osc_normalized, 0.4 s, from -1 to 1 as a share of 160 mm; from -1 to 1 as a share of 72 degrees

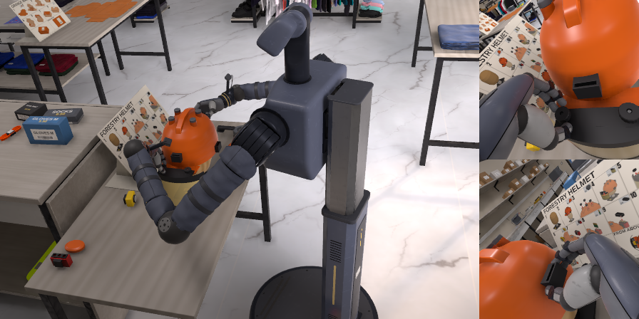R 563 -164 224, -26 95 -18, 96 27 1, 29, tips 15 24 124, 24 68 125, 7 68 125, -10 43 56, -22 42 51. L 527 137 196, -9 -25 -97, -65 75 -14, 26, tips 16 -28 123, 24 -70 125, 6 -68 124, -10 -42 57, -22 -41 51. Base. Camera -478 1104 1163, 46 -67 -58, -86 -51 -9

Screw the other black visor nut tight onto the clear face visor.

[0.000, 0.000, 0.000, 0.000, 0.000, 0.000, 0.70, 0.000, 0.000, 0.000, 0.000, 0.000, 0.000, 0.000, 0.000, 0.000, 0.000, 0.000, 0.000, 0.000, 0.000, 0.000, -0.005, -0.010, 0.002, 0.000, -0.002, 0.614, 0.44, 0.000, -0.005, 0.005, 0.000, 0.008, -0.001, 0.000, -0.011, 0.007, 0.000, 0.015, 0.041, 0.003, 0.015, 0.045, 0.000, 0.000, 0.000]
